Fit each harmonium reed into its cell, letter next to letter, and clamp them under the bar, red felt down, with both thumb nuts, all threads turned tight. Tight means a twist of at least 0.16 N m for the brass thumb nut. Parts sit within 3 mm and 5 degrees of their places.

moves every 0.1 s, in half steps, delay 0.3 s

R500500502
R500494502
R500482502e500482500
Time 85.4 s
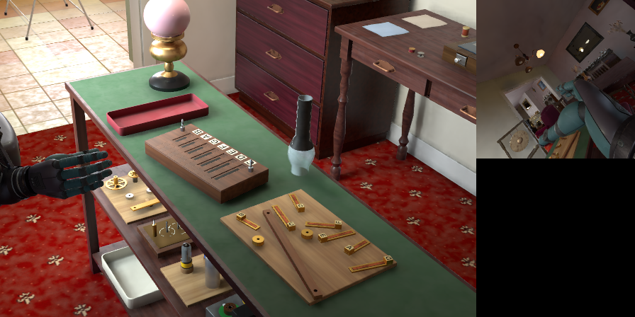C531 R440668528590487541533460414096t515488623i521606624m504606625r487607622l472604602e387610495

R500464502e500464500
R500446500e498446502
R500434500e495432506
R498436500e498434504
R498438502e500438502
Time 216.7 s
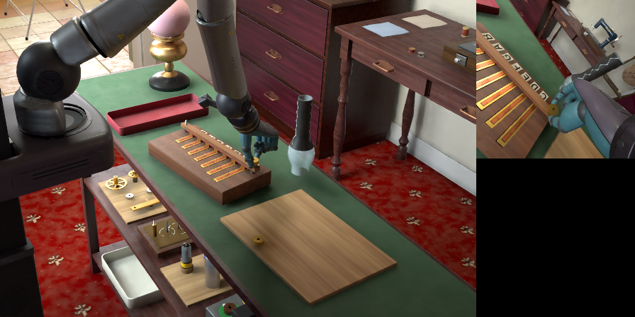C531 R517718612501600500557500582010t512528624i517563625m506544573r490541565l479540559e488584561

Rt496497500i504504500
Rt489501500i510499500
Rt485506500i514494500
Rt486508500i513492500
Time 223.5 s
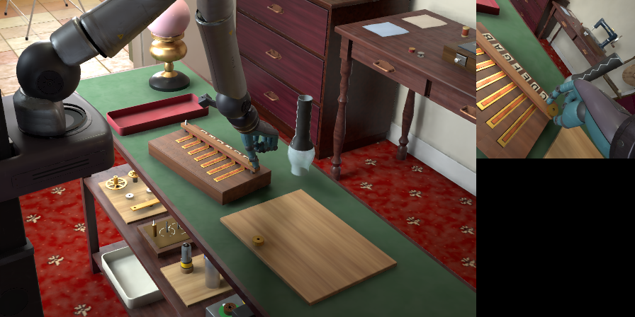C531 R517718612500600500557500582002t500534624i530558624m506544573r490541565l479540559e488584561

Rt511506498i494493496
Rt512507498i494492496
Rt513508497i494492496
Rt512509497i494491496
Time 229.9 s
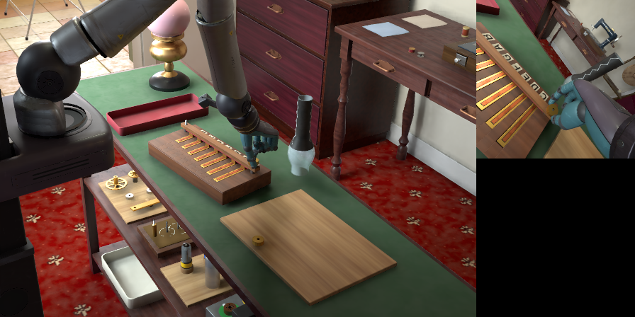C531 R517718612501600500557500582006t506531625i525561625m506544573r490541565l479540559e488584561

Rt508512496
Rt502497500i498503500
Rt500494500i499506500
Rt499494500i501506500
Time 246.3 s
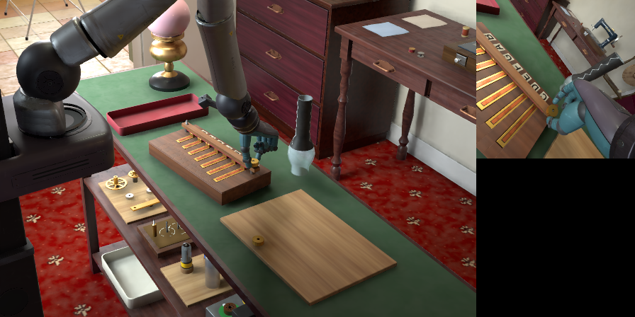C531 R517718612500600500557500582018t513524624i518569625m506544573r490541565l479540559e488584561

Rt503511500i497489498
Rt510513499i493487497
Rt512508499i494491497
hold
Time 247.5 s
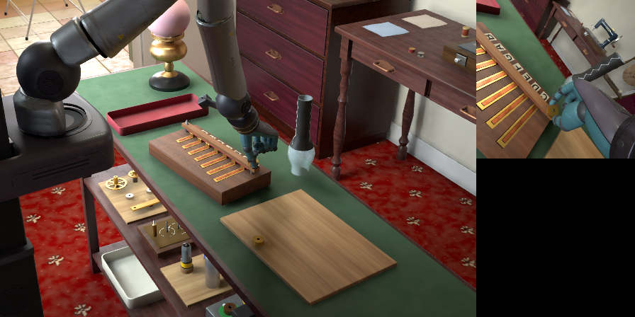C531 R517719612500600500557500582005t503531623i521559625m506544573r490541565l479540559e488584561

Rt512505500i499497499
Rt507496500i499506500
Rt506493501i499509501
hold
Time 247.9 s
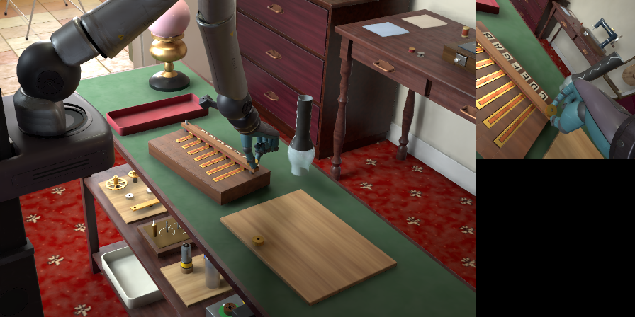C531 R517719611501600500557500582007t508530623i516560624m506544573r490541565l479540559e488584561

hold
hold
hold
hold
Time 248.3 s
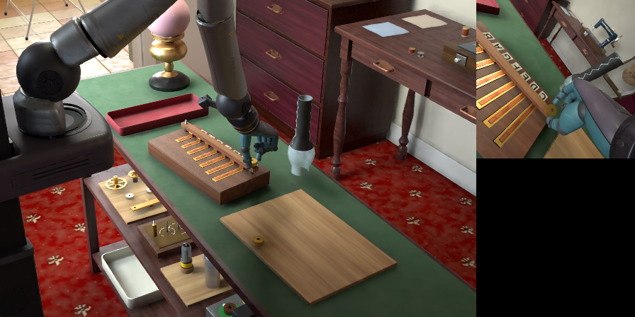C531 R517718612501600500557500582017t514524624i515568625m506544573r490541565l479540559e488584561

Ri500501500m500500501
Rr500499501l500499500
Rt501498500i500503500
hold
R498500500
hold
hold
R498500498
R498502498
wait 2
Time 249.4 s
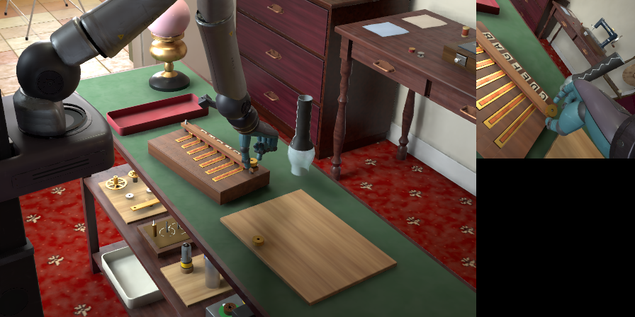C531 R517719612500600500557500582022t515521624i515572625m507544574r490540566l479539559e488584562

R500500498
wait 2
R498500500
R498502500
hold
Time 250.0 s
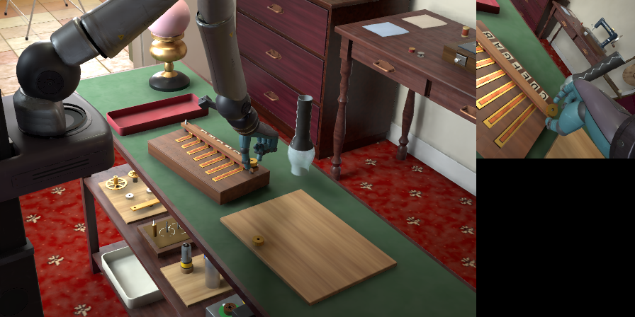C531 R517719612500600500557500582022t515521624i515572625m507544574r490540566l479539559e488585562

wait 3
R498496498
R498494498
hold
R498494500
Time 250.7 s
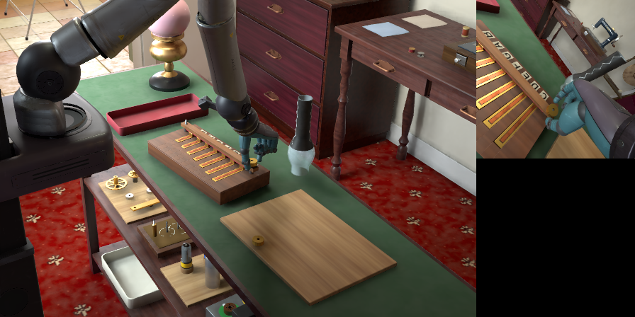C531 R517720612500600500557500582022t515521624i515572625m507544574r490540566l479539559e488585562

R500494500
hold
hold
R498498498
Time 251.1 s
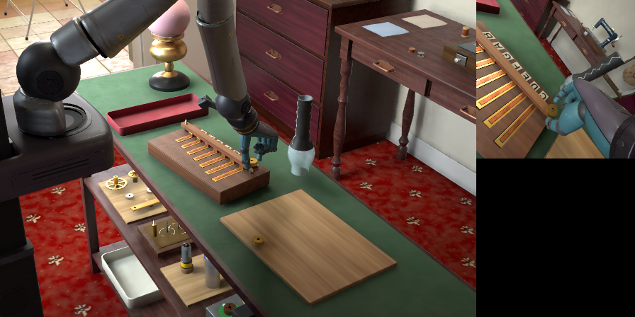C531 R517719612501600500557500582022t515521624i515572625m507544574r490540566l479539559e488584562

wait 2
Rt500505500i500496500
hold
Rt500505500i500496500
Rt499500500i500495500
Rt500499500
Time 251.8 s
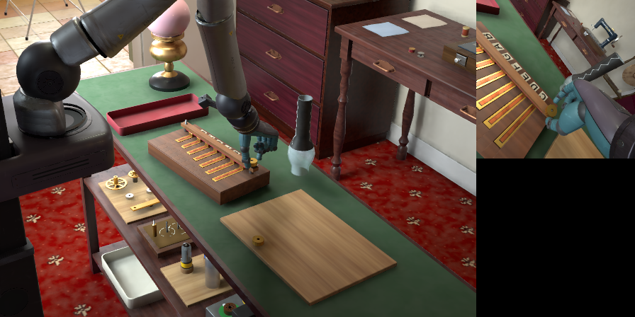C531 R517718612501600500557500582019t515523624i515570625m507544574r490540566l479539559e488584561

Ri500495500
Ri500495500
Ri500495500
Ri501495500
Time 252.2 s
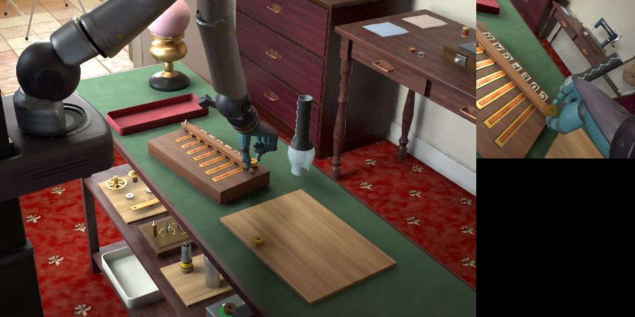C531 R517718612500600500557500582016t515524625i515565625m507544574r490540566l479539559e488584561

Ri501495500
Rt500506499i501496499r500500499
Rt500510498i501492497m500500497r500500497l500500498
Rt501513497i502489495l501500497
Rm500500497r500500497
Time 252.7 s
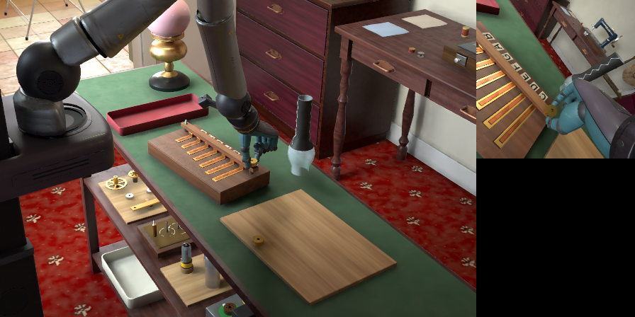C531 R517718612501600500557500582014t515523624i516560626m507544574r490540566l479539559e488584561

Rt501513497i502488496m500500497r500500497l501501497
Rm500500497r500500497
Rm500500497r500500497l500500498
Rm500500497r500500497l500500498
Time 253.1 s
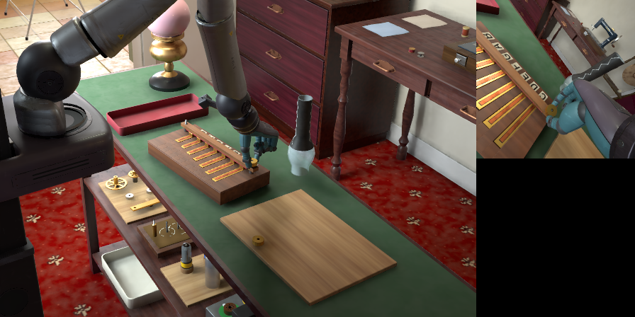C531 R517719612500600500557500582012t516525624i516560625m507544571r490540563l479539557e488584562

hold
Rm500500497r500501497l500501498
hold
Rm500500497l500501498
hold
Rm500501498r500501499l500501499
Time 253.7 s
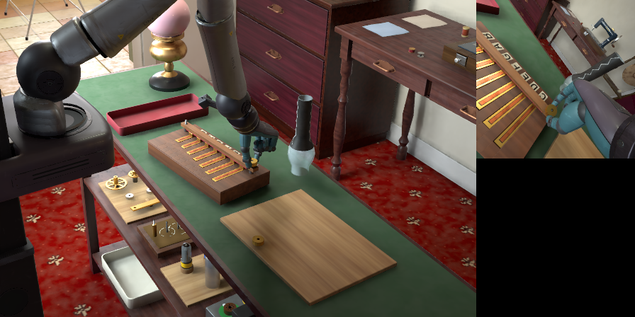C531 R517718612501600500557500582012t516526624i516560625m507544566r490540558l479540553e488584562

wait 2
R498498498500508500500r499502499
R498498500500520500500
R498498500500530500500
R498498500500536500500
R498498500500538500500t502513497i501487496
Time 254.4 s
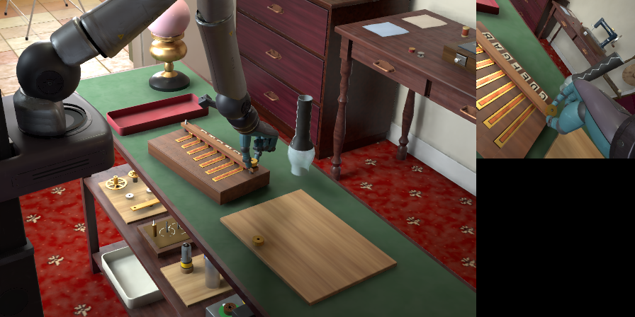C531 R517718612500600500558500582012t516526624i516560625m507545563r490542556l478542551e488584562

R500498500500540500500t503513497
R500498498500540500500t505513497
R500498498500540498500
R500498498498540498500
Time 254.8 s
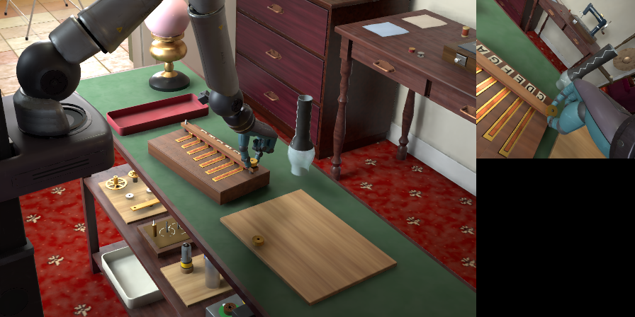C531 R517719612500600500572500569011t513526624i516560625m507545563r490543556l478542551e483582572

R498498498498536498500t509514497
R498498498500528500500
R498498498500520500500
R500498498500516500500t512514497
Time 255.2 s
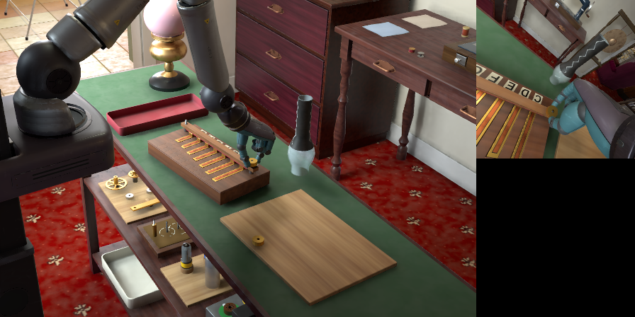C531 R517719612500600500586500551011t510526624i516559625m507545563r490543556l478542551e476582584

R500498498500498500500
hold
R500498496
hold
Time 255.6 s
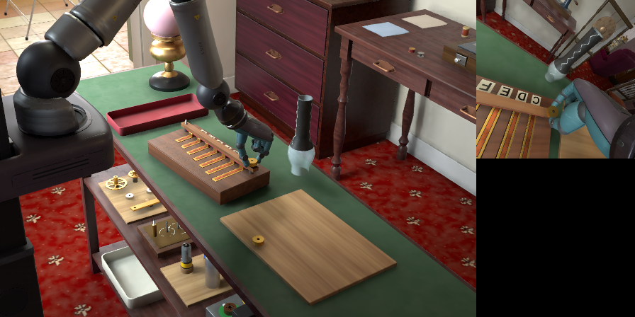C531 R517719612500600500592500538011t509526624i516559625m507545563r490543556l478542551e471582590

hold
R498498498500500500500t510511498i501491497
Rt504504500i500497499
Rt500499500i500501500
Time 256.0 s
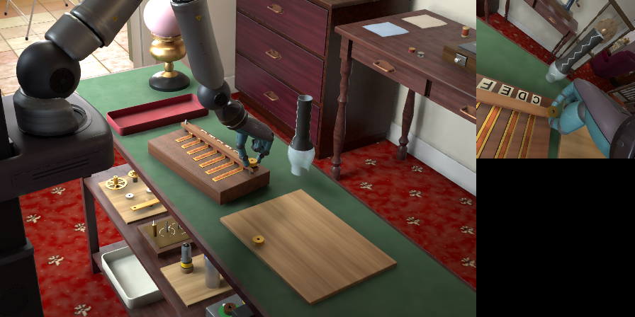C531 R517719612500600500591500542011t510526624i516559625m507545563r490543556l478542551e472582588

Rt500497500i500503500
Rt500495500i499505500
hold
Rt501499500i500504500
Rt503503500i500505500m500501503r500499502l500500503
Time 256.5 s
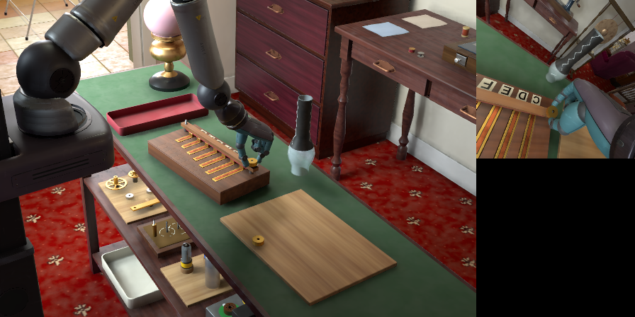C531 R517718612500600500591500542015t509523624i516562625m507545563r490543556l478542551e472582588

Rt504504500m500500505r500498506l500499504
Rt504503500m500500506r500499505l501498506
Rm499500506r500499503
Rt503502500m500500502r500500502
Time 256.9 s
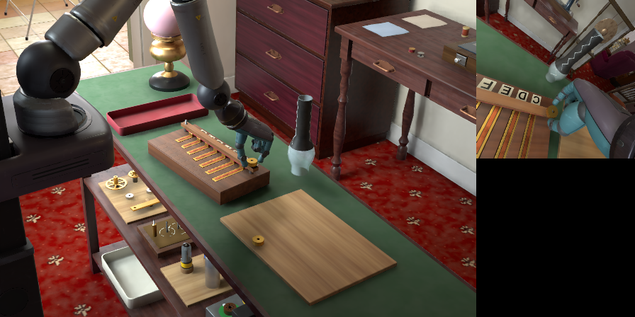C531 R517718612500600500591500542019t512523624i515568625m507545566r490542558l478541553e472582588

Rm500500502r500500502l500500502
Rr500500502
Rm500500502r500500502l500500501
Rt502502500l501499501
Rm500499501r500499501
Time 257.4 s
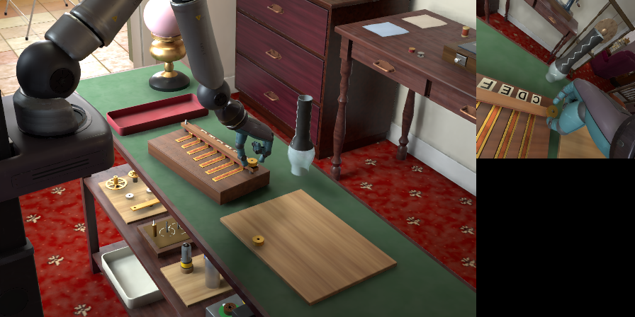C531 R517719612500600500591500542019t514523624i515569625m507545571r490541564l478540558e472582588

R500500500500498500500t502503500m500499501r500499501
hold
R500500498500496500500
hold
R502498498
Rt502504500
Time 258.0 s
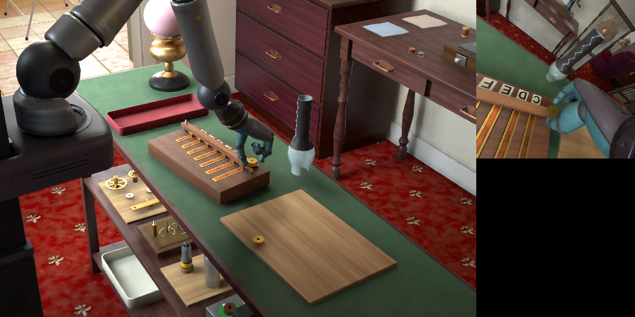C531 R517719612500600500590500543018t514523624i515569625m507544573r490540565l479539559e472582588

R500498498
hold
hold
hold
Rt501503500i500495500m500500502r500500501
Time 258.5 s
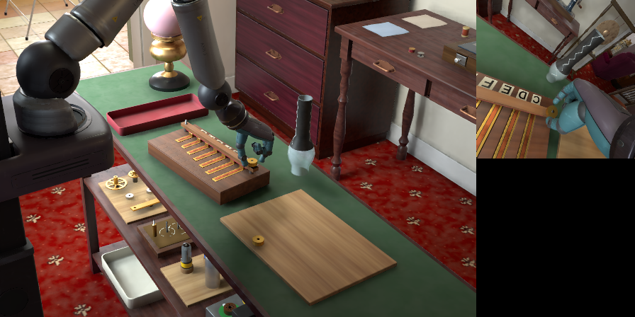C531 R517718612500600500590500544018t515523625i515569625m507544573r490540565l479539559e473582587

Rt500502500
Ri500495500
Rt500502499i500495500
Ri500495500
Ri500494500
R498498496i501494500
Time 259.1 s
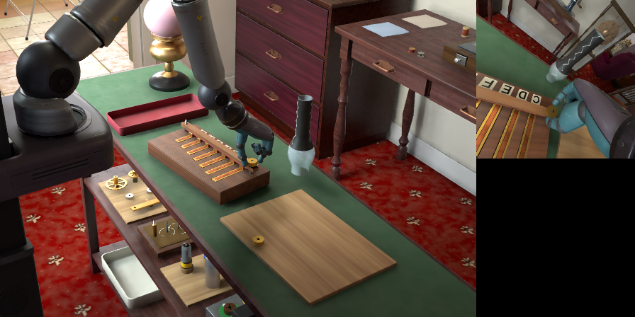C531 R517718612500600500590500544016t515523625i515565626m507544574r490540566l479539559e473582587

Rt501506499i501496498
Rt501511498i501491497m500500497r500501498l500501498
R498500498t501516497i502487495r500500497l501500497
Rm500500497
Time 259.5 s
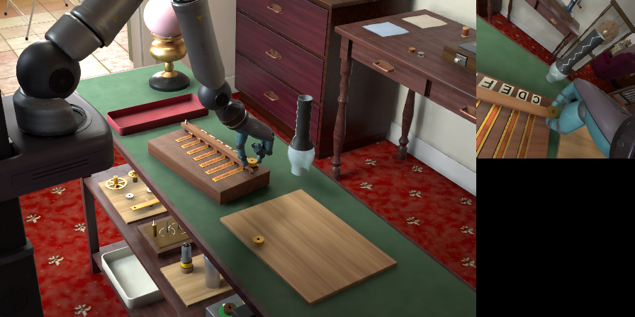C531 R517718612500600500590500544014t515523625i515560626m507544574r490540566l479539559e473582587

Rm500500497r500500497l501500498
Rm500500497r500500497l500500498
Ri502486495m500500497l500500498
Rm500500497r500500497l500500498
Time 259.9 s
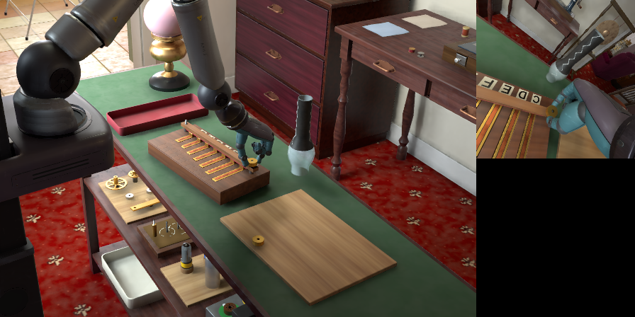C531 R517718612500600500590500544012t514525624i515560626m507544572r490540563l479539557e473582587

hold
Rm500500497r500501497l500501498
hold
Rm500500497l500501498
hold
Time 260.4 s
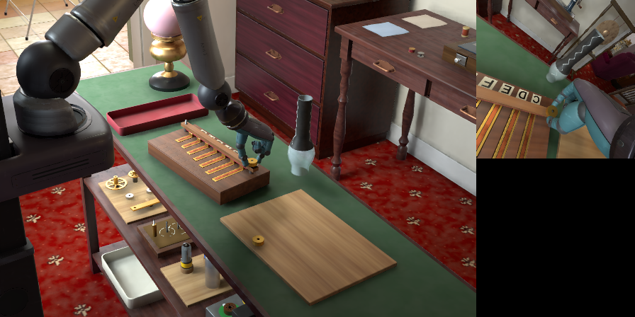C531 R517718612500600500590500544012t514525625i516560625m507544567r490540559l479540553e473582587

Rm500501498r500501499l500501499
hold
hold
Rm500500499r499501499l500501499
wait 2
Rt501508499i501493498
Rt500501500i500499500r501500500l500499501
Rt500498500i500502500m500500501
Rt500496500i500504500
Rt500496500i500504500
hold
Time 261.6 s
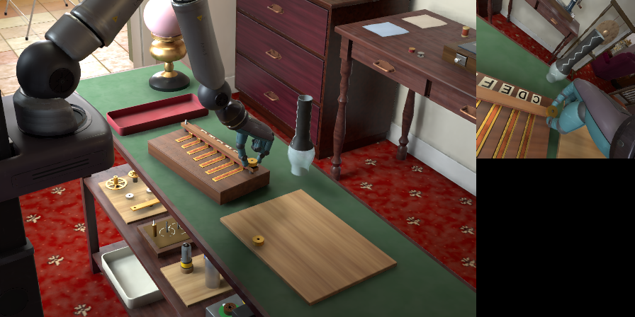C531 R517718612500600500590500544014t514524625i515561626m507545563r490542556l478542551e473582587

Rt501502500i500505500m500498503r499500503l501500501
Rt501504500m500499504r499499504l501498505
Rm499498507r500498507
Rm499500506l500499503
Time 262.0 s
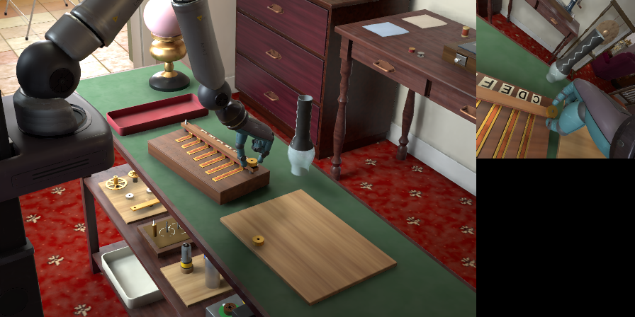C531 R517718612500600500590500543020t514520625i515566626m507545564r490542556l478541552e473582587

Rm499500505r500500503l500500502
Rt501502500m500500502r500500502l501500502
Rt501502499m500500502r500500502
hold
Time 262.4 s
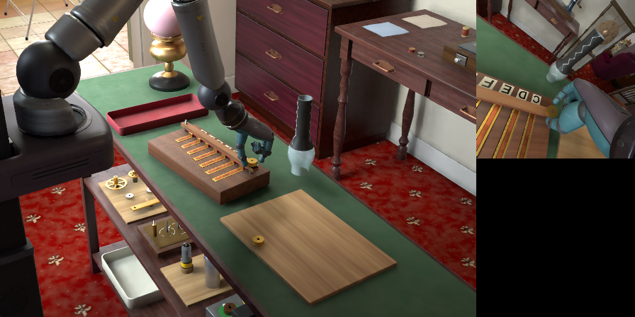C531 R517718612500600500590500543018t514523625i516569626m506543571r490540563l478539556e473582587

Rt501502499l500500501
hold
R500498498500498500500t501503500
R500498498500488500500
R500498498500474500500
R500498498500464500500
R500498498500460500500
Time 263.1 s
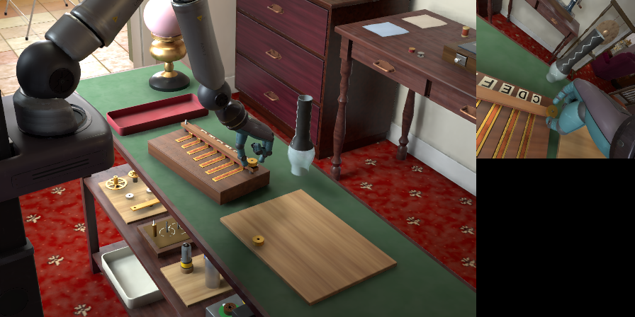C531 R517719612500600500590500544018t515523624i516569626m506543573r490540565l479539558e473582587

R500498498500460500500
R500500498502460500500t499503499
R500500498502460500500
R500500498502462500500
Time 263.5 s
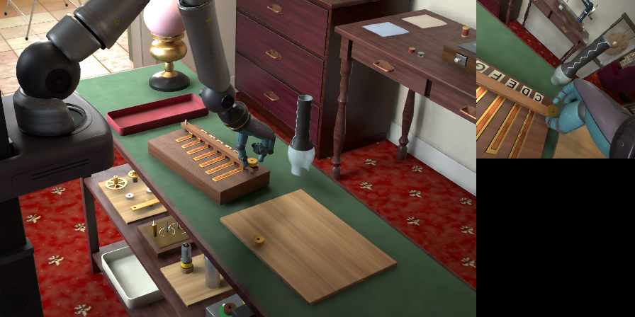C531 R517718612500600499581500559017t516524625i516569626m506543573r490540565l479539559e478582580

R500498498500464500500
R500498498500464500500t498502500
R500498498500464500500
R500498498500464502500
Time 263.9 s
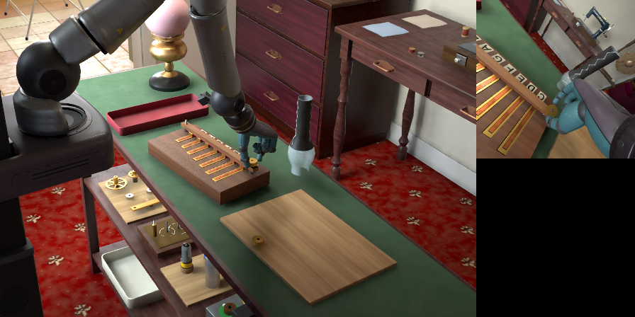C531 R517719612500600500565500576016t516525624i516569626m506543573r490540565l479539559e485583568

R500498498500466502500
R500500498500468500500
R500500498502472500500
R498500498502474500500t499501500
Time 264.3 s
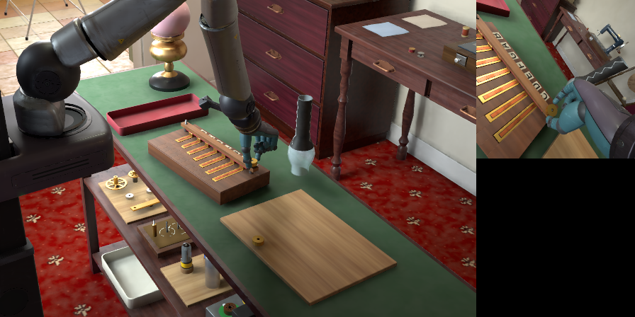C531 R517719612500600499548501588017t515524624i516569626m506543573r490540565l479539559e491586554

R498498498502474500500
R498498498500474500500t500499500
R498498498500474500500t501498500
R500498500500474500500r500500501l500500501
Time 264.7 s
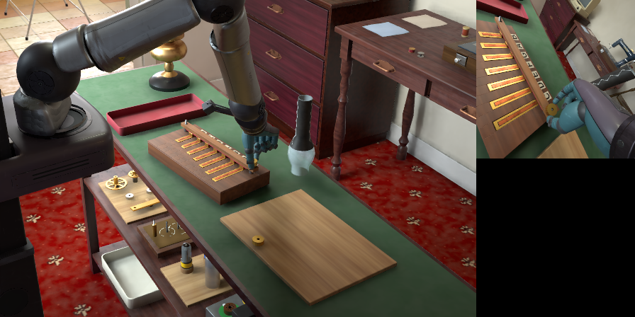C531 R517719612500600499531501595015t514526624i516569626m506543573r490540565l479539559e496594537

R498498500500474500500t501499500m500501501
R498498500500468500500
R496498500500462500500
R498500500502456502500
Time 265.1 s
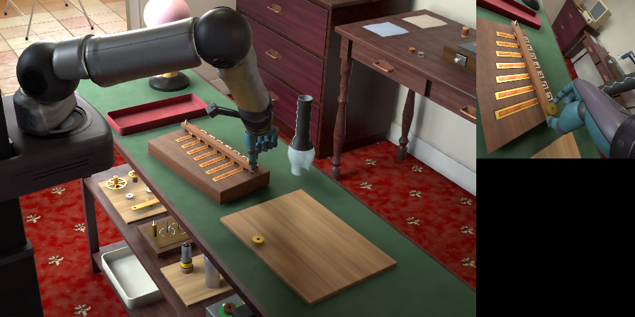C531 R517719612500600499516501599017t514525624i516569626m506543573r490540565l479539559e499608521

R496500500502454502500
R498500500500452502500
R496498500500448500500
R498498502500442500500
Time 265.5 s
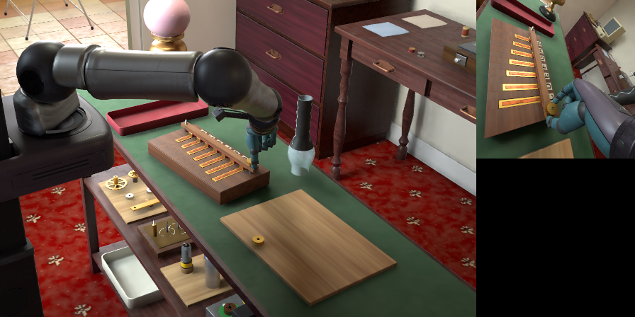C531 R517718612500600499496501600017t515524624i516569626m506544574r490540566l478539559e499622512

R498498502500438500500
R498498502500436500500
R496498500500432500500
R496500500500430500500
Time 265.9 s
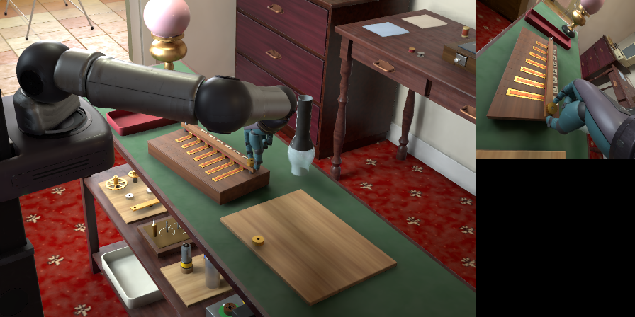C531 R517718612500600499462501592017t515524624i515569626m506544574r490540566l478539559e500635513

R498498500500428502500
R498498500500426500500
R498498500500424500500
R498498500500422500500
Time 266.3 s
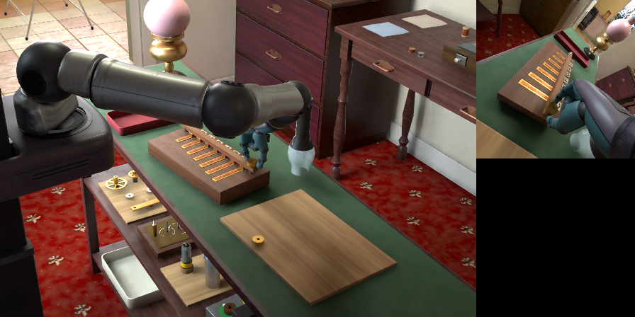C531 R517718612501600500433501574017t515524624i516569626m506544574r490540566l478539559e501638519

R498498500498422500500
R498498500498422500500
R498498500498422500500i499499499
R500498500500422500500
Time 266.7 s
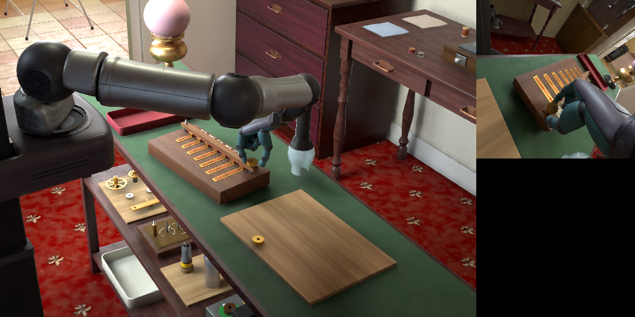C531 R517718612501600500407500538017t515524624i516569626m506544574r490540566l478539559e504639531

R500498500500422500500
R500498498498424500500
R500498500498444500500i500499500
hold
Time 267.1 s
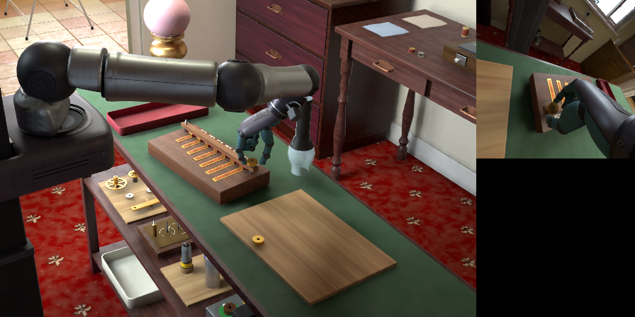C531 R517719612501600500401501486017t515524624i515569625m506544574r490540566l478539559e504637548

hold
R498498496500498500500i501498500
Ri501497500
hold
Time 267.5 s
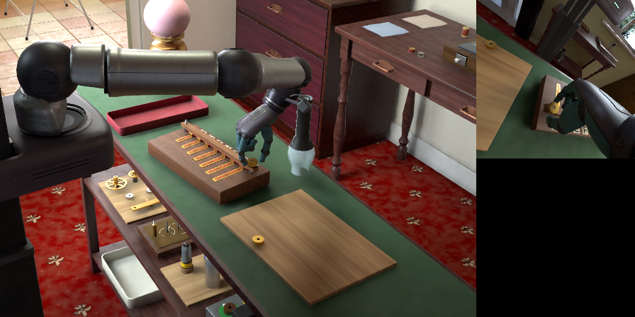C531 R517718612501600500409501458018t515524624i514571625m506544574r490540566l478539559e504636554

hold
Rt500504500i500498500
Rt500505500i500499500
hold
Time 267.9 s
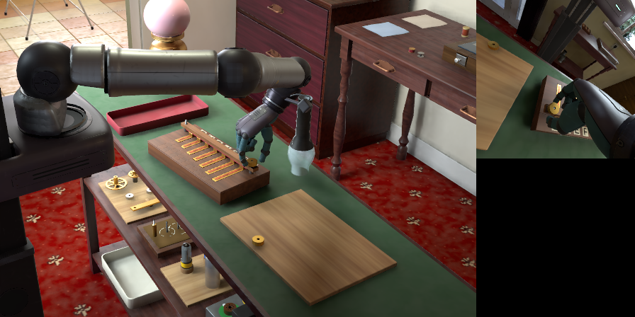C531 R517718612501600500410500457018t515524624i515570626m506544574r490540566l478539559e504636554

Rt500504500
Rt500504500i500499500
R500500498
Rt500504500
Rt500502499i500495499
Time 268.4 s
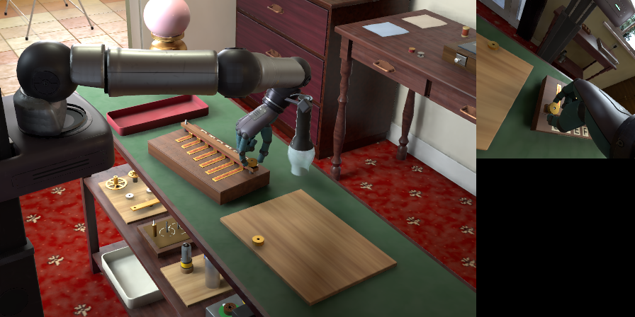C531 R517718612501600500410500457013t515529624i515570626m506544574r490540566l478539559e504636554

Rt501505498i501491498m500500498r500500498l500500499
Ri501492498m500500497r500500497l501500497
Rm500500497
Rm500500497r500500497
Ri500493499m500500497r500500497l500500498
Rm500500497l500500498
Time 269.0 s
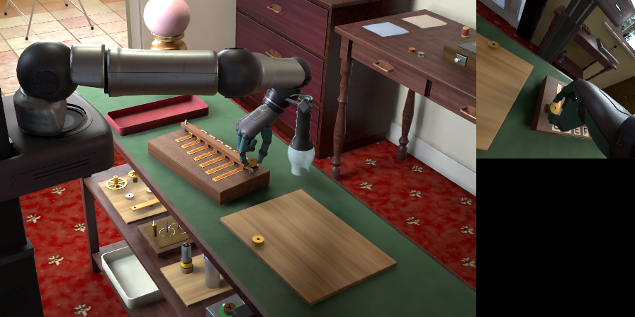C531 R517719612501600500410500457009t515532624i515569625m506544573r490540564l479539558e504636554

Rt501505499i501492499m500500497r500500497l500500498
Ri501492498m500500497l500501498
R498498500m500500497r499501498
hold
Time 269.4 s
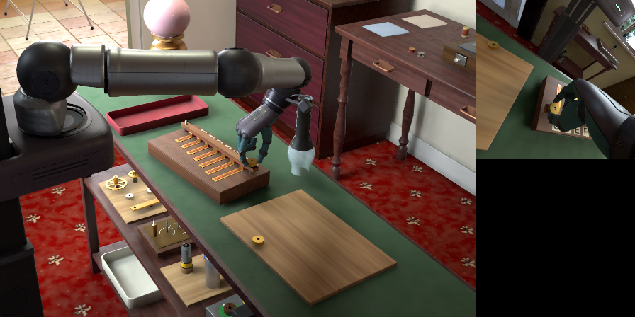C531 R517719612501600500410500457009t515532624i515569626m506544568r491540561l479539555e504636554

Rt501507498i501491498m500501498r500501499l500501499
Ri501490498r500501498l500501498
Rt501508498m500501498
hold
Ri501489498r500501499l500501499
hold
